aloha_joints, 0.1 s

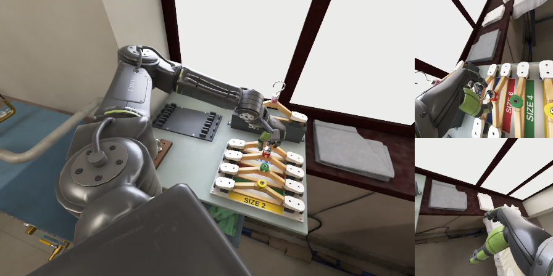R joints 94 27 -64 87 -120 97 -128, 578 -113 400, 0 0 -100, 100 0 0, 96, tips 15 -12 123, 21 106 124, 4 106 125, -13 107 122, -28 104 102. L joints 90 67 -108 112 56 -44 46, 486 276 143, -1 0 -100, -97 26 1, 40, tips 15 -20 125, 23 -74 126, 6 -75 125, -10 -40 66, -21 -39 60. Torso joints 471. Base. Head 54 48. Camera 70 66 642, 39 54 -74, 81 -59 0
[1.565, 1.176, -1.879, 1.963, 0.985, -0.770, 0.797, 0.41, 0.015, -0.020, 0.125, 0.023, -0.074, 0.126, 0.006, -0.075, 0.125, -0.010, -0.040, 0.066, -0.021, -0.039, 0.060, 1.632, 0.471, -1.118, 1.524, -2.097, 1.688, -2.240, 1.00, 0.015, -0.012, 0.123, 0.021, 0.106, 0.124, 0.004, 0.106, 0.125, -0.013, 0.107, 0.122, -0.028, 0.104, 0.102, 0.471, 0.000, 0.000, 0.000, 0.944, 0.833]

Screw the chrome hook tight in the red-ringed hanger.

[1.510, 1.122, -1.819, 2.033, 0.772, -1.040, 1.270, 0.41, 0.015, -0.020, 0.125, 0.023, -0.074, 0.126, 0.006, -0.075, 0.125, -0.010, -0.041, 0.066, -0.021, -0.039, 0.060, 1.632, 0.471, -1.118, 1.523, -2.096, 1.688, -2.241, 1.00, 0.015, -0.012, 0.123, 0.021, 0.106, 0.124, 0.004, 0.106, 0.125, -0.013, 0.107, 0.122, -0.028, 0.104, 0.102, 0.471, 0.000, 0.000, 0.000, 0.943, 0.833]
